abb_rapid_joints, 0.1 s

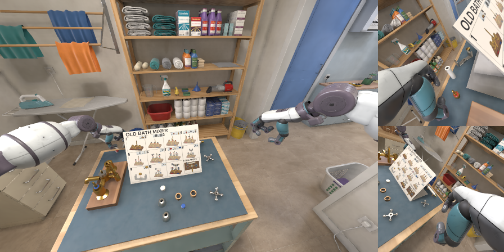R joints 92 97 -80 128 90 -55 5, 476 -422 333, 0 2 -100, 90 44 1, 18, tips 24 31 133, 26 85 135, 9 55 92. L joints 77 53 -78 80 90 -48 -19, 786 316 131, -1 0 -100, -76 65 1, 20, tips 24 -30 133, 25 -86 135, 8 -54 93. Torso joints 562. Base. Camera 123 -16 708, 79 -15 -59, -18 -98 0
T_ROB_R: MoveAbsJ [92.0,97.4,-79.9,128.0,90.4,-55.0,5.4], vmax, fine, tool0;
T_ROB_R: g_MoveTo 18.1;
T_ROB_R: Set_thumb [24.1,31.4,133.3];
T_ROB_R: Set_index [25.6,85.1,135.3];
T_ROB_R: Set_middle [8.9,54.8,92.4];
T_ROB_L: MoveAbsJ [77.0,52.7,-77.7,79.8,90.1,-48.2,-19.3], vmax, fine, tool0;
T_ROB_L: g_MoveTo 20.4;
T_ROB_L: Set_thumb [24.2,-29.6,133.0];
T_ROB_L: Set_index [25.1,-86.5,135.3];
T_ROB_L: Set_middle [8.2,-54.2,92.8];
Set_torso [561.8];
Set_base [0.0,0.0,0.0];

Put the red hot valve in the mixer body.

T_ROB_R: MoveAbsJ [92.0,97.5,-80.0,128.2,90.4,-54.9,5.5], vmax, fine, tool0;
T_ROB_R: g_MoveTo 18.3;
T_ROB_R: Set_thumb [24.0,31.4,132.8];
T_ROB_R: Set_index [25.6,85.2,135.4];
T_ROB_R: Set_middle [8.9,54.8,92.5];
T_ROB_L: MoveAbsJ [75.0,50.6,-78.0,77.9,90.0,-45.9,-21.6], vmax, fine, tool0;
T_ROB_L: Set_thumb [25.0,-29.6,132.8];
T_ROB_L: Set_index [25.2,-85.9,134.6];
T_ROB_L: Set_middle [8.2,-54.2,92.9];
Set_base [0.2,0.1,0.0];
